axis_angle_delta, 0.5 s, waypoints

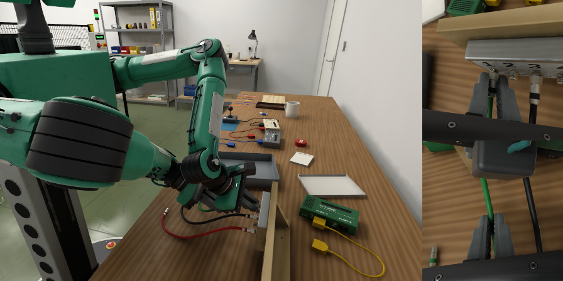R 561 6 52, 78 11 -61, 3 -99 -14, 6. L 656 6 82, 58 41 -71, 1 -87 -49, 11. Base. Camera 694 -524 511, -26 87 -41, 96 29 0

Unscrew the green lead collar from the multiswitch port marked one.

right position: 0.0 0.0 0.0; rotation: -0.56 -0.16 -0.82 0.1; gripper: 0.3
left position: 0.0 0.1 0.0; rotation: -1.00 -0.01 -0.01 27.1; gripper: 0.7
base: 0.0 0.0 0.0
